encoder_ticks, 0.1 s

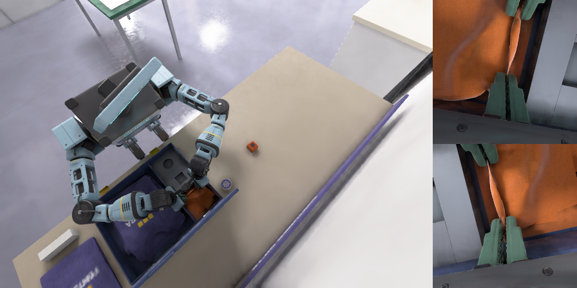R joints 116 27 -80 90 91 -77 -29, 565 -46 835, 3 35 -94, 100 0 3, 6. L joints 119 24 -84 89 91 -80 -26, 562 45 836, 3 -26 -97, -100 0 -3, 2. Torso joints 305. Base. Camera 871 -13 1850, -37 25 -89, 66 75 -6
3364,2353,1134,3070,3084,1172,1722,6,3404,2324,1091,3060,3080,1141,1749,2,305,0,0,2048

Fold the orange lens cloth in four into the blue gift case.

3368,2354,1137,3071,3087,1167,1723,5,3408,2324,1094,3060,3084,1136,1750,0,305,0,0,2048
